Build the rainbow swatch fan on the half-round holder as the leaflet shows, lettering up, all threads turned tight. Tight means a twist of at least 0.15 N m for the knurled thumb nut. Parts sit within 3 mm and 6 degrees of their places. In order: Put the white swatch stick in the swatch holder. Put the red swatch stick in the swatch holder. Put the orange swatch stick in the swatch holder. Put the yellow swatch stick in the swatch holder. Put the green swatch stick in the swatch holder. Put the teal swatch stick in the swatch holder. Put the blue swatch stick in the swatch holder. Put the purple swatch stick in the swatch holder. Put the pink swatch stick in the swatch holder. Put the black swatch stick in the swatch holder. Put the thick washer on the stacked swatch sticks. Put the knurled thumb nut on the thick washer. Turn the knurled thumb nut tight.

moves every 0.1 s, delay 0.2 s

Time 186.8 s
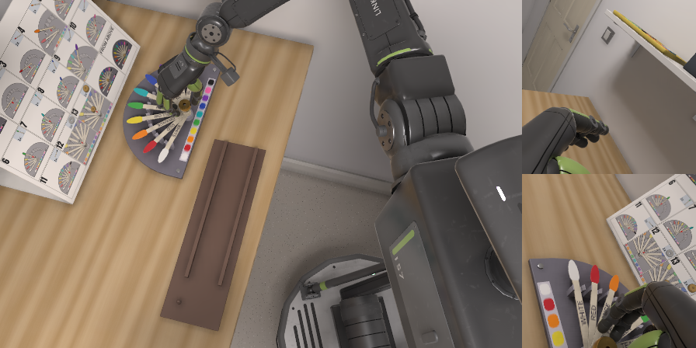C568 R452741390500600500411500454031t515524624i524570626m506569625r490540565l479539559e534650409 L457655226420535548551497586096t515512623i521394624m504394625r487393622l472396602e525681165

R500499500499454501500t500505500i500494499m500496500
R501500501500451500500i500494500
R502499500500458499500t500505500i500496500m500496500
R502498500501473499500t500503499i500499500m500499500
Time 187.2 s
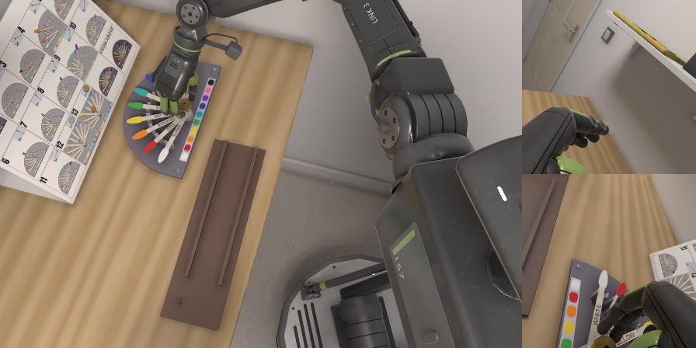C568 R452741391500600500441500420029t515525624i524568625m506568625r490540566l479539559e531665408 L457655226420535549551497586096t515512623i521394624m504394625r487393622l472396602e525681165

R502498500501490500500t500511497i499496499m500496499r500500498l500500498
R502499500501504500500t501517494i499493497m500494497r500500497
R503499500501520500500l501500497
R502498499501537500500t501517495i499490497m500492497r500500497
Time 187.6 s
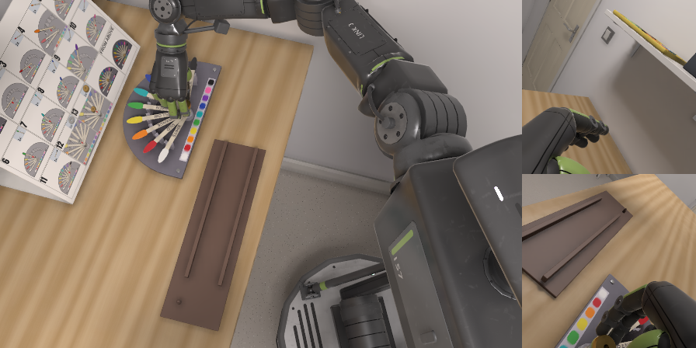C568 R452741391500600499488499401022t516528624i524565626m506565625r490540566l479539559e523676403 L456655226420535548551497586096t515512623i521394624m504394625r487393622l472396602e525681165

R502498498500546500500t502517495m500490497r500500497l501501498
R501498498500546500500t503518494i498489497l500500498
R501498499501543500500i498490497r500500497l500500498
R501498499501535501500t504518494i498491497l500500498
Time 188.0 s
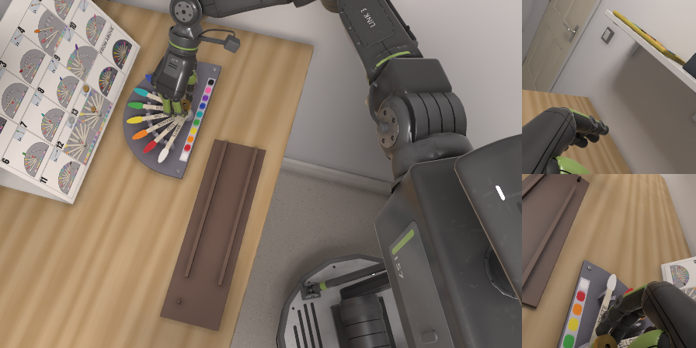C568 R452741391500600500444500417019t514531624i524564625m506565625r490540562l479539556e531664408 L457655226420535549551497586096t515512623i521394624m504394625r487393622l472396602e525681165

R501498499500524501500
R501498499500517501500t503517495i498492498m500492497r500501498l500501498
R501498499500514500500t503516495
R501498500500513500500r500501498
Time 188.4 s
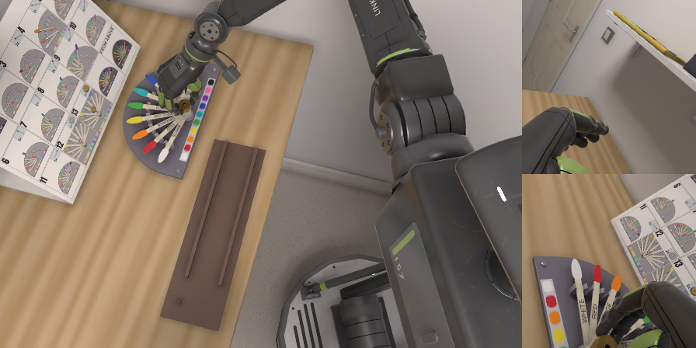C568 R452741391500600500411500455019t514530624i524564625m506564625r490540559l479540553e533649409 L457655226420535548551497586096t515512623i521394624m504394625r487393622l472396602e525681165

R501497501501513500500t503515496i499492498m499493497l500501499
R502497501501514500500t502514496r499501499
R501498499500513500500l500501499
R501498497499513500500t501512497m500494498r499501499
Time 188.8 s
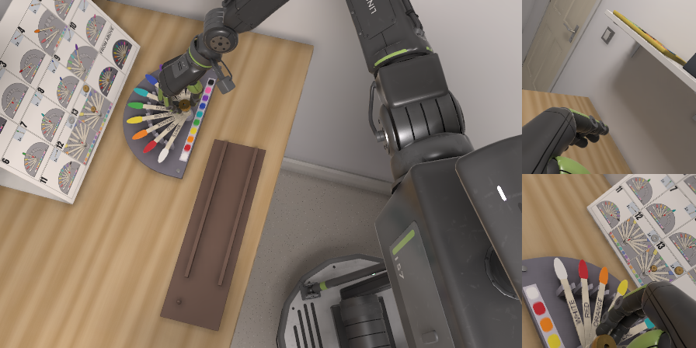C568 R452741391500600500403500475019t516531624i524565625m506564625r491541557l479541552e529641406 L457655226420535548551497586096t515512623i521394624m504394625r487393622l472396602e525681165

R501498498499520500500t501512497i498493498r500502499
R501498499501527500500
R501499499502530500500t503511497m500495498
R501499499501529500500t502507498i499496499m500497499
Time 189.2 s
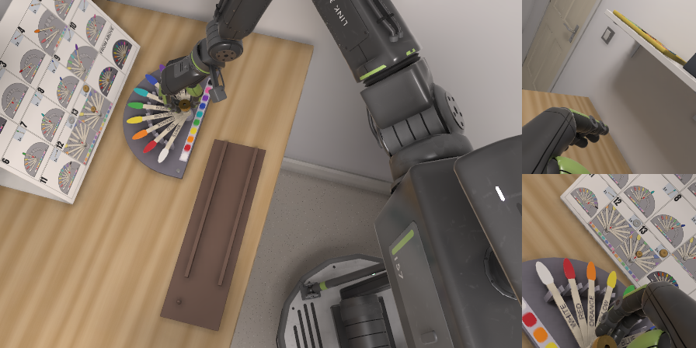C568 R452741390500600499400500493019t515530624i524564625m506564625r490542556l478542551e508626392 L457655226420535548551497586096t515512623i521394624m504394625r487393622l472396602e525681165

R501498500501522500500t501502500i500499500m500499500r500499500
R501498500501512500500t500499500i500502500m500501500
R501499500500499500500t500497500i500504500m500504500
R501499500500489500500t501496500i500505500m500505500
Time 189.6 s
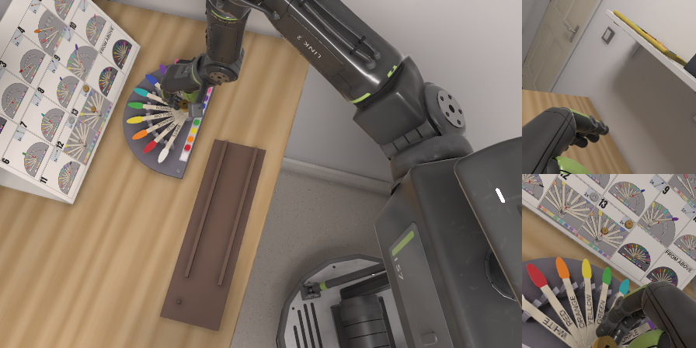C568 R452741390500600500406500534020t514529624i524564625m506564625r490543556l478542551e492622372 L457655226420535548551497586096t515512623i521394624m504394625r487393622l472396602e525681165

R501498500500480500500
R502498500500474500500m500501500r500499502l500499501
R502498501499472500500r500499504l500498504
R502498500499474500500t500499500m501500500r500497504l500499503
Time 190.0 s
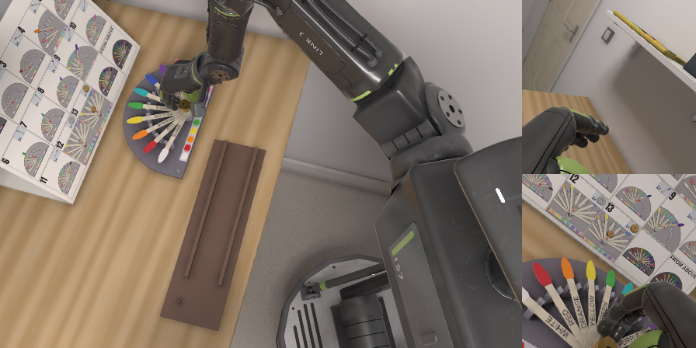C568 R452741390500600500404500528028t514526624i524568625m506569625r490542556l478542551e496622378 L457655226420535549551497586096t515512623i521394624m504394625r487393622l472396602e525681165

R501499500500481500500r500499506l501499505
R502498503501488500500
R501497502501491500500l500500503
R500498499500491501500r500500502l500500502
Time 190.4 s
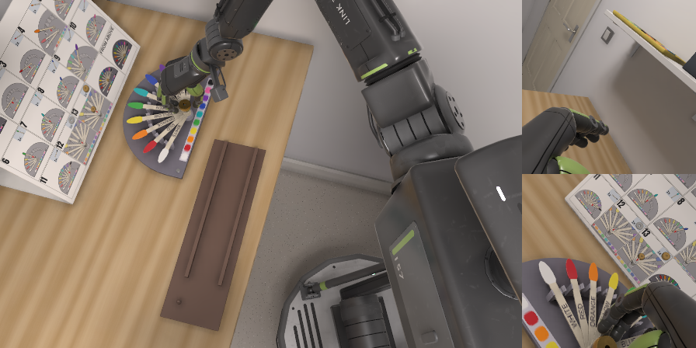C568 R452741390500600499401500490030t515524624i524569626m506569625r490540560l478540554e515629397 L457655226420535549551497586096t515512623i521394624m504394625r487393622l472396602e525681165

R501500497500491500500r500500502l500500502
R501499496500490500500r500500502
R500499498500490500500
R500498498499491500500l501499501
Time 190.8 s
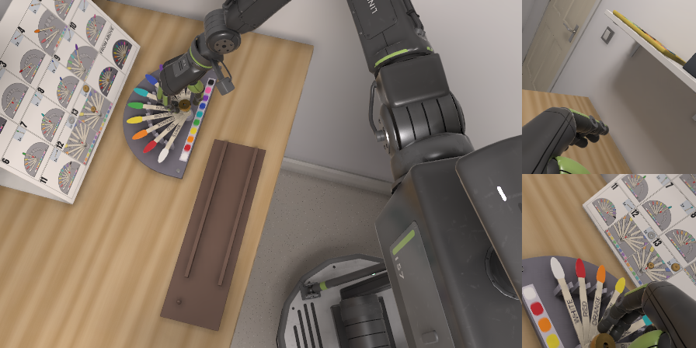C568 R453741391500600500403500474031t515524624i524570626m507569625r490540565l478540558e532644408 L457655226420535549551497586096t515512623i521394624m504394625r487393622l472396602e525681165

R501498499500491500500
R501498500500491501500
R501499500500491500500
R501499500500490500500
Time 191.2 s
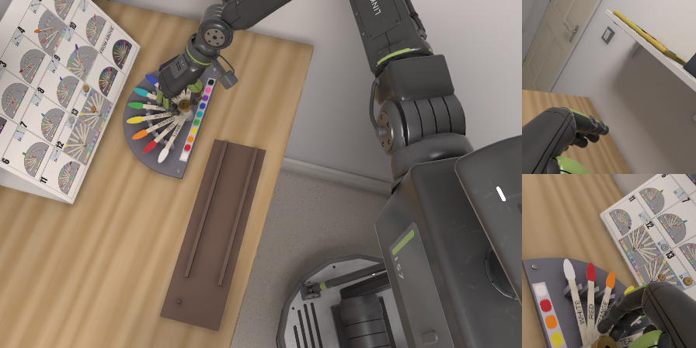C568 R452741391501600500408501460031t515524624i524570626m507569625r490540566l479539560e534649409 L457655226420535548551497586096t515512623i521394624m504394625r487393622l472396602e525681165

R501498500500480500500
R501498500500467500500
R501498500500458500500t500505500i500494500m500495500
R501499500500452500500
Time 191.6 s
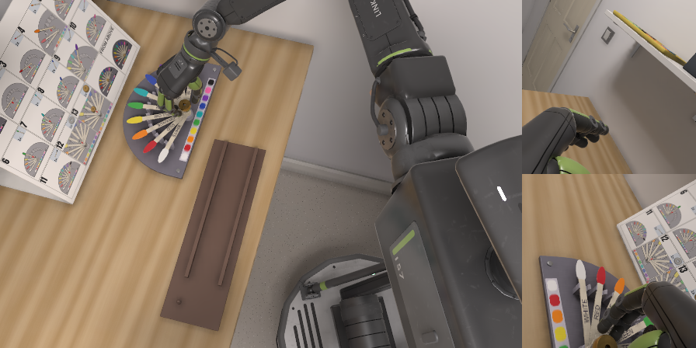C568 R452741391501600500418501443031t515524624i524570626m507569625r490540566l479539560e534653409 L457655226420535549551497586096t515512623i521394624m504394625r487393622l472396602e525681165

R501500500500451500500t500505500i500494500m500495500
R501499500500464500500t500502499i500498499m500500499
R502499500500481499500t501509497i499495498m500497498r500500498l500501498
R503499500501498499500t501517495i498492497m499494497r500500497l500500497
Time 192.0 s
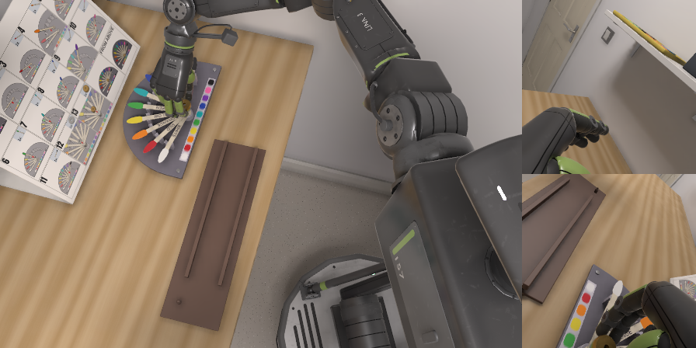C568 R452741391499600500472500404022t515528625i524565626m507565625r490540566l479539560e526672405 L457655226420535548551497586096t515512623i521394624m504394625r487393622l472396602e525681165

R503498500501512500500t501519494i498490497m499492497
R502498500501530500500r500500497l501500497
R501498499501545500500t503518494i499489497m500491497r500500497
R501498498500548500500l501501498
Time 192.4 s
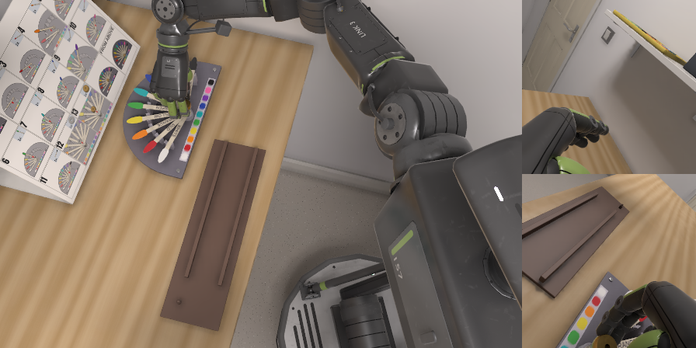C568 R452741391500600500480500402019t514531624i523565625m506565624r490540563l479539557e525674404 L457655226420535548551497586096t515512623i521394624m504394625r487393622l472396602e525681165

R501498498500545501500r500500497l500500498
R501498499501540501500t504518494l500500498
R501498499500529501500i498491497r500501497l500500498
R501498499500519501500t504517494m500492497l500501498
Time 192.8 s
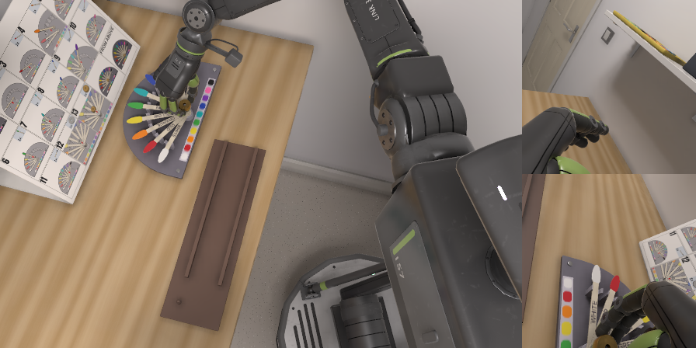C568 R452742391501600500425501434019t513531624i524564625m506564624r491540560l479540555e533656409 L457655226420535548551497586096t515512623i521394624m504394625r487393622l472396602e525681165

R501498499500515500500t504516495
R501498500500514500500r499501499
R501497501501514500500m500493498r499501499l500501499
R501497501501513500500
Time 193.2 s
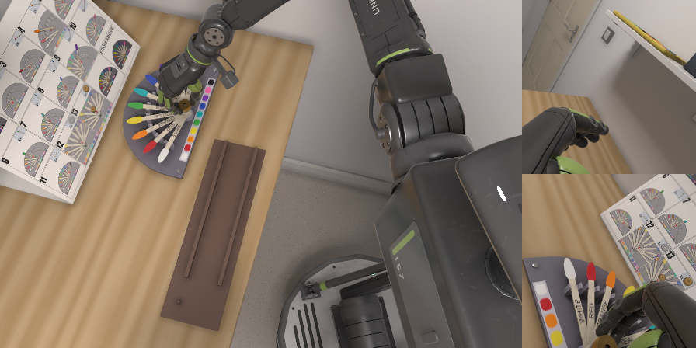C568 R452742391500600500407500464019t514530624i524564625m506564624r491541558l479540552e533647408 L457655226420535548551497586096t515512623i521394624m504394625r487393622l472396602e525681165

R501497499500513500500
R501498498499513500500t501515495r500501499
R501498497500519500500e444468455
R501498498500528500500
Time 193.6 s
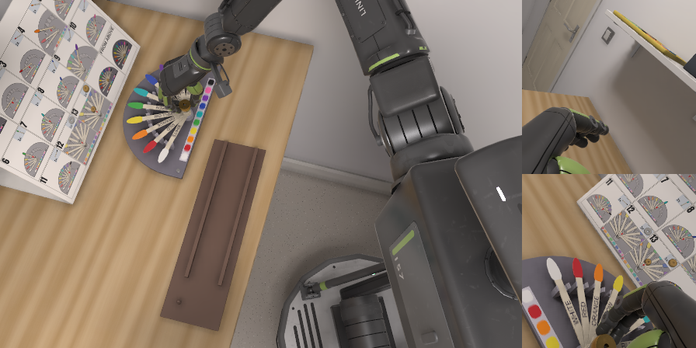C568 R452741391500600500401500483019t516531624i524565625m507564625r490542557l478541551e521633401 L457655226420535548551497586096t515512623i521394624m504394625r487393622l472396602e525681165

R501499499501533500500t504515496i499492498r500501499
R501498500502531500500t503509498i499495499m500496499r500501500
R501498500501522500500t501502500i500499500m500499500r500499500
R501498500501513500500t500499500i500502500m500502500r500499500
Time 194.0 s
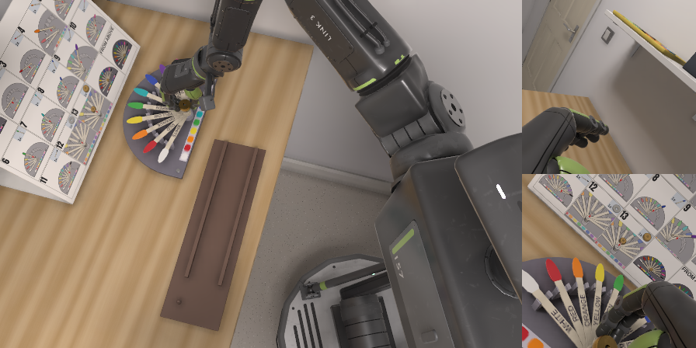C568 R452742390500600499401500514019t513530624i524563625m507564625r490542556l478541551e498622381 L457655226420535548551497586096t515512623i521394624m504394625r487393622l472396602e525681165

R501499500t500497500i500504500m500504500
R501499500500502500500t501497500i500504500m500504500
hold
Rt501498500i500502500r500500503l500499502
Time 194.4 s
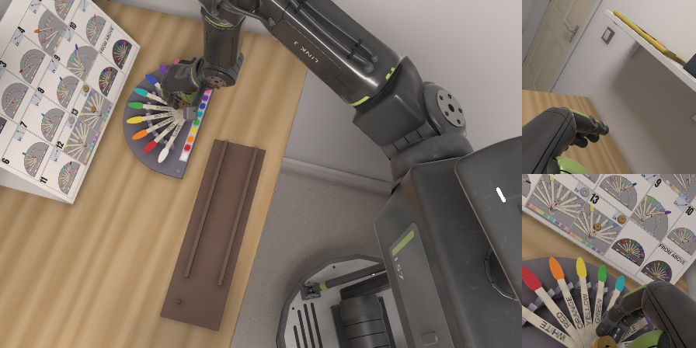C568 R452741390500600500409500541023t513528624i524566625m507567625r490542556l478541551e491622371 L457655226420535548551497586096t515512623i521394624m504394625r487393622l472396602e525681165

R501498500500498500500t501498500r500499503l500498505
R501498500500492500500r500499507l500499504
R501498500500485500500i500501500
R502498500500476500500r500500503l500500502
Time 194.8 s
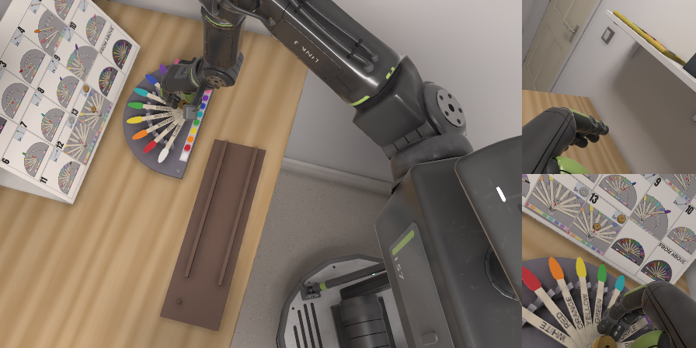C568 R452741390500600500409500541029t514525624i524569625m507569625r490541558l478540553e491622371 L457655226420535549551497586096t515512623i521394624m504394625r487393622l472396602e525681165

R502498500500469500500r500500502
R502498500499471500500r500500502
R501499500499479500500l501500502
R501499500500485500500r500500502
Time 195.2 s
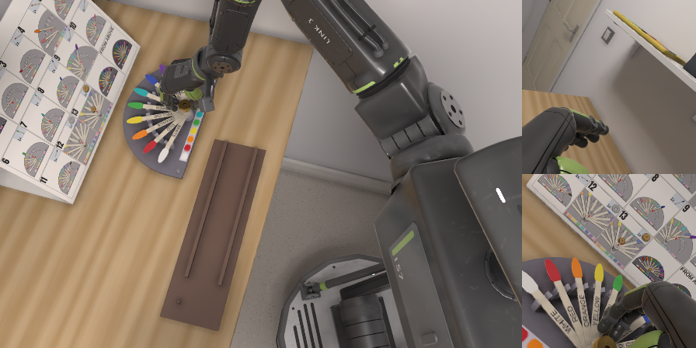C568 R452741390500600500400500508030t515524624i524570625m507569625r490541563l478540556e502623385 L457655226420535549551497586096t515512623i521394624m504394625r487393622l472396602e525681165

R501497501501488501500
R501497501501489501500l500500501e547538530
R501499499500489500500
R501500497499488500500
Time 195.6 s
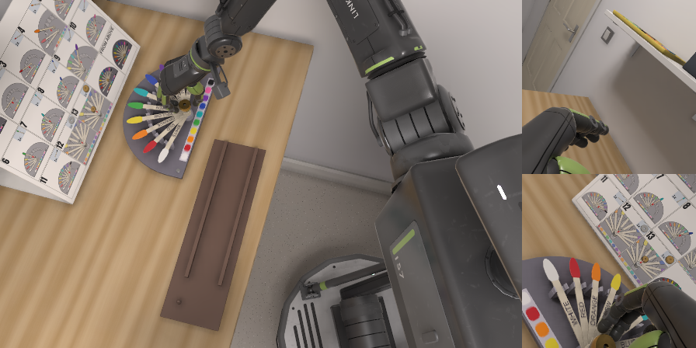C568 R452741391500600500402500482030t515524624i524570625m507569625r490540566l479540558e521633402 L457655226420535549551497586096t515512623i521394624m504394625r487393622l472396602e525681165

R500499497499488500500
R500499498500486500500
R501499499500479500500
R501498500500472500500
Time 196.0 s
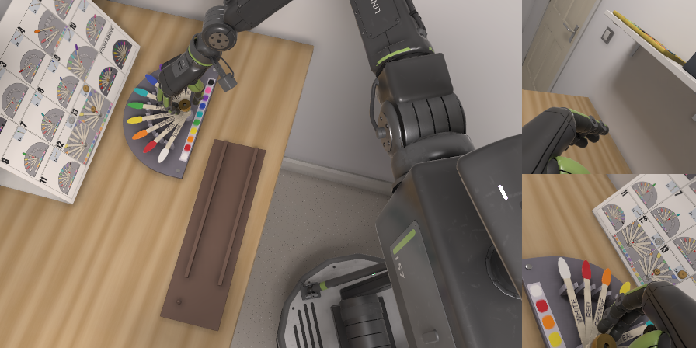C568 R452741391500600500406500466030t515524624i524570625m507569625r490540566l478540559e533647409 L457655226420535549551497586096t515512623i521394624m504394625r487393622l472396602e525681165

R501498500500468501500
R501498500500462501500
R501498500500455500500t500504500i500495500m500495500
R501499501500452499500
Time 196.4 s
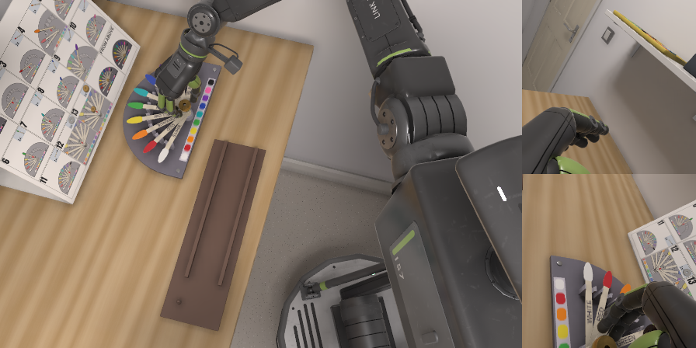C568 R452741391500600500426500433030t515524624i524570625m507569625r490540566l478540559e533656409 L457655226420535548551497586096t515512623i521394624m504394625r487393622l472396602e525681165

R501500501500454499500m500495500
R501499500500467499500t500503500i500496500m499500500
R503499499501482499500t501504499i499497499m500497499
R504499500501498500500t502515496i498492498m500493497r500500498l500500498
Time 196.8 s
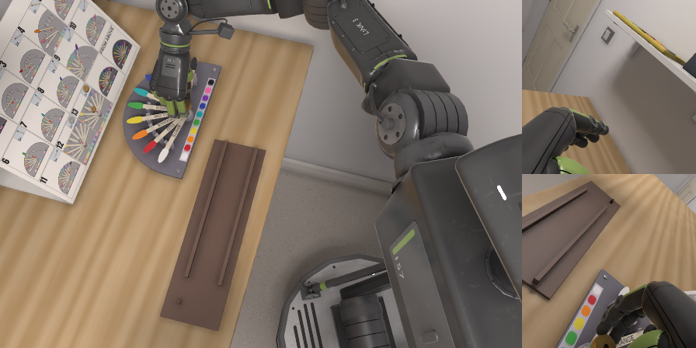C568 R452741391499600499485499401023t515528624i524566625m507565625r490540566l478540559e523675403 L457655226420535548551497586096t515512623i521394624m504394625r487393622l472396602e525681165

R503499500501511500500t503522492i498489496m500489495r500500497
R502498500501528500500t502517494i499491497m499491496l501500497
R502498500501542500500t503518494i499490497r500500497
R502498499500548500500t504520493i498489496m499490496r500500497l501501498
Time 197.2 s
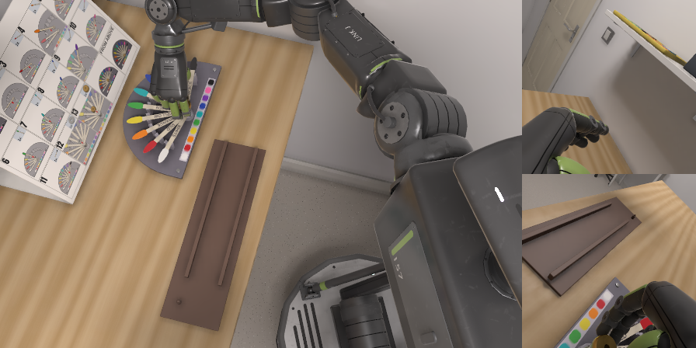C568 R452742391500600500493500400020t514530624i524565625m507564625r490540564l478540557e521677402 L457655226420535548551497586096t515512623i521394624m504394625r487393622l472396602e525681165

R502497498500548500500t504520493i498488496m500489496l500501498
R502497498500542501500r500500497l500500498
R502498498500535501500i498489497m500490496l500500498
R502498499500531500500t504519494r500501497l500501498
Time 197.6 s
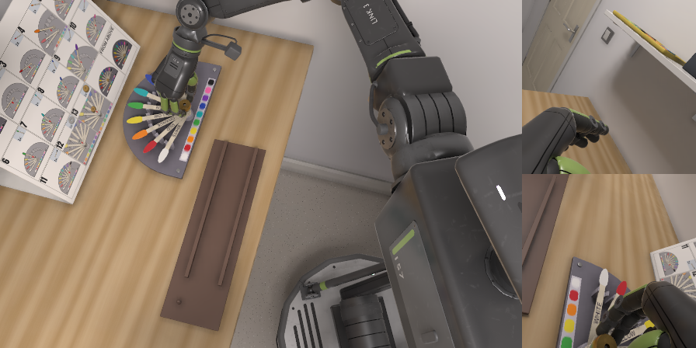C568 R452742391501600500434501425019t514531623i524565625m505564624r490540561l479540555e533660409 L457655226420535549551497586096t515512623i521394624m504394625r487393622l472396602e525681165

R501497499500526500500t504518494i498490497m500491496l500501498
R501497499500519501500t503517495m500492497r500501498
R501497499500515501500t502516495r499501498l500501499e488479494
R501497500500513500500t502515495i498490497l500501499
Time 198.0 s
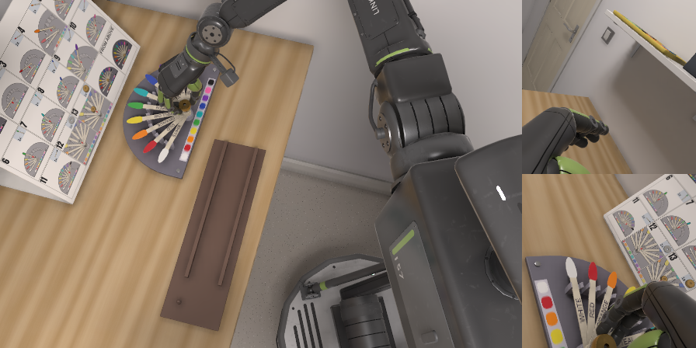C568 R452742391501600500407501462019t515531623i524565625m505564625r490541558l479541552e533647408 L457655226420535548551497586096t515512623i521394624m504394625r487393622l472396602e525681165

R502497500500512500500m500493497r499501499
R501497497500512500500m500494498r500501499
R501498496500512500500
R501498497500514500500t502516495m500493497
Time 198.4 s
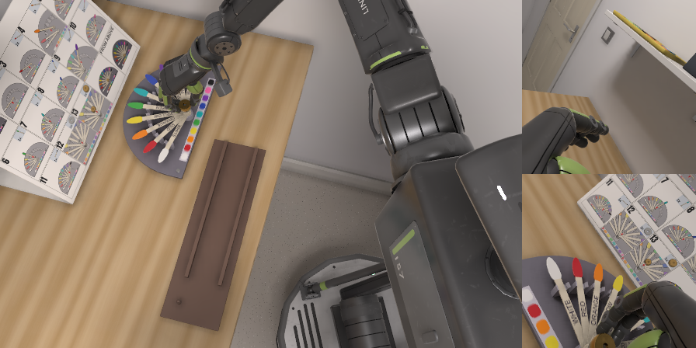C568 R452741391500600500402500480019t515531623i524565625m506563624r490542556l478542551e523635403 L457655226420535548551497586096t515512623i521394624m504394625r487393622l472396602e525681165

R501498498500522500500
R501498498501531500500
R500498498501532500500t503511497i499494498m500495498
R500498498501524500500t501503500i500499500m500499500
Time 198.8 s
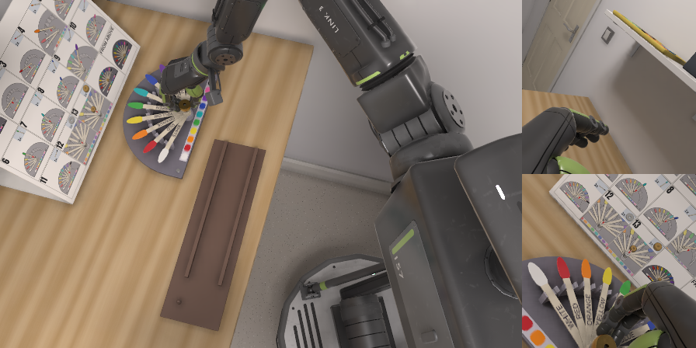C568 R452742391500600499400500506019t513530623i524565625m505563624r490543556l478542551e503624386 L457655226420535548551497586096t515512623i521394624m504394625r487393622l472396602e525681165

R501497499501513500500t501499500i500502500m500502500
R501497499500501500500t501497500i500504500m500504500
R501497500500489500500i500504500
R501497500500477500500i500502500
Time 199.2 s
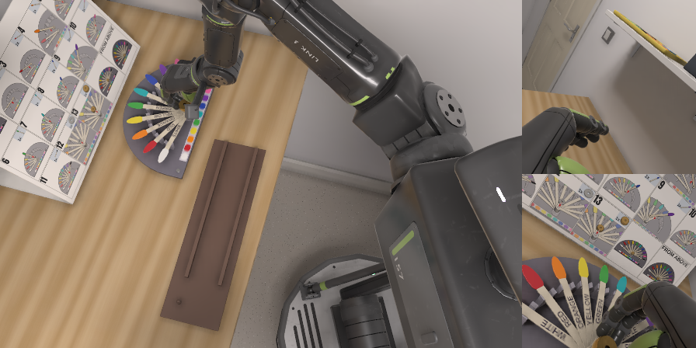C568 R452741390500600500408500539021t512528624i524565625m505564625r490543556l478542551e491622371 L457655226420535548551497586096t515512623i521394624m504394625r487393622l472396602e525681165

R502498500500469500500
R502499501500473500500
R502499501500483500500t501499500i500501500m501502500r500498503l500500502
R501498500499489501500t501498500r500498506l501498505
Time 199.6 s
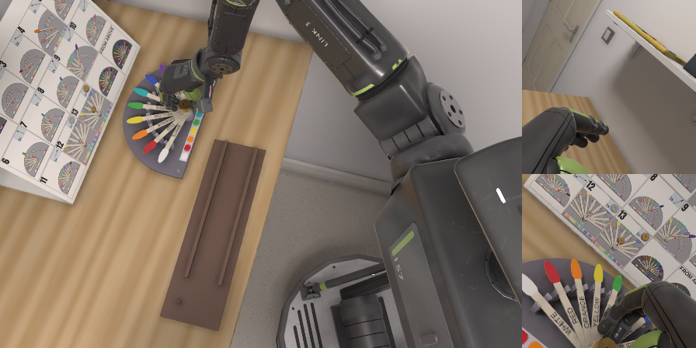C568 R452741390500600500400500510027t513526624i524568625m505567624r490543556l478542551e501623383 L457655226420535549551497586096t515512623i521394624m504394625r487393622l472396602e525681165

R501498499499491501500t502498501m501502501r500499505l501497505
R501498500500491500500r500500503l501498505
R501498501501491500500r500500502l500500503
R502497504501492501500r500500502l500500503
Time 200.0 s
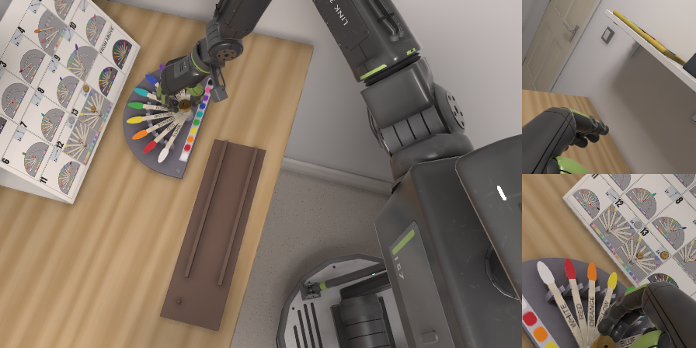C568 R452741390500600500401500489030t514525624i524569625m506569625r490541561l479540555e513628396 L457655226420535549551497586096t515512623i521394624m504394625r487393622l472396602e525681165

R502499500500491500500r500500502
R500500495499490500500r500500502
R500499496500489500500t500505500i500501500m500495500r500499503
R500498498500485500500t501508499i500498500m500496499r500500502
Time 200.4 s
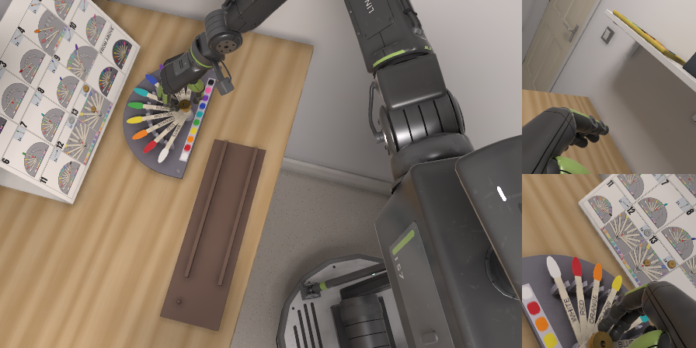C568 R453741392500600501402500478031t515524624i524570625m506570625r490541563l478540558e531642407 L457655226420535549551497586096t515512623i521394624m504394625r487393622l472396602e525681165

R500498499500480500500t500504500i500496501m500496500
R501498499500477500500t500504500i500490500m500499500
R501498499500482500500t500511497i499497499m500495498r500500499
R501498499500491501500t502522492i499494497m499489495r500500497l500500497
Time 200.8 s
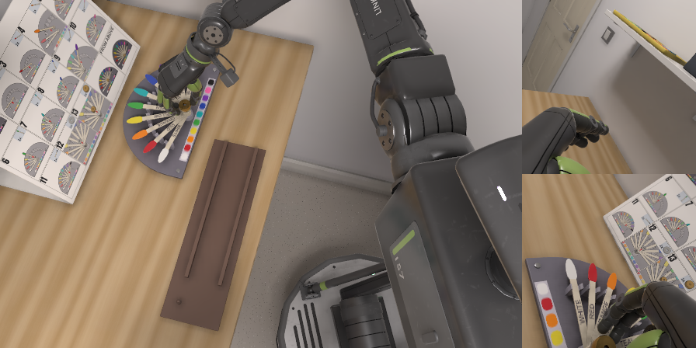C568 R452741391500600500409500459024t515529624i524569625m506566625r490540566l479539559e534650409 L457655226420535549551497586096t515512623i521394624m504394625r487393622l472396602e525681165

R500499499500507501500t502528489i498492496m499486494l501500497
R500498499500521500500t502527489i499490497r500500497
R499497499501523500500t502530487i499489496m500486494r500500497l501501498
R499498499501519501500t502529487l500500498
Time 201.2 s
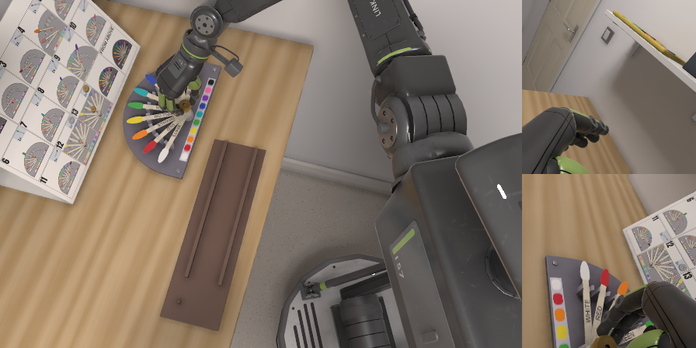C568 R452741391500600500419500442019t516531624i523565624m506565624r490541564l478540558e534652409 L457655226420535549551497586096t515512623i521394624m504394625r487393622l472396602e525681165

R498498499500516501500i498489496r500500497l500500498
R498497499500515501500r500500497l500500498
R498497499500515501500e498495499
R498497499500514501500r500501497l500501498
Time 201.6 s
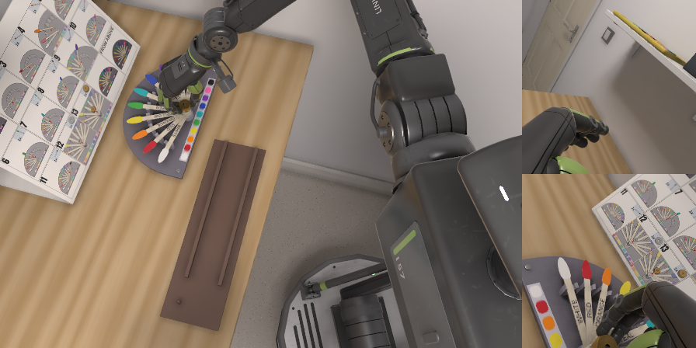C568 R453742391501600500404501472018t516531624i524564624m506564624r490540560l479540555e533647409 L457655226420535549551497586096t515512623i521394624m504394625r487393622l472396602e525681165

R498497499500514501500
R498497499500516501500
R498497499500522500500i499490497r499501499l500501499
R498497500501527501500
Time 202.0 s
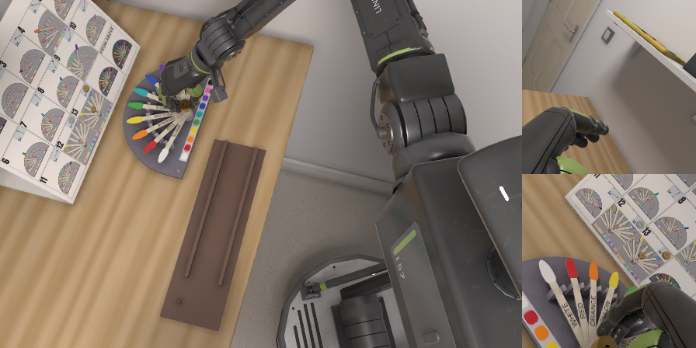C568 R452742390501600500400501493018t516531624i523564624m506564624r490541557l478541552e534646409 L457655226420535548551497586096t515512623i521394624m504394625r487393622l472396602e525681165

R497497500501529501500
R497497501501526501500t506530487i498493498r500502499
R498496502501515501500t509531487m499485494
hold
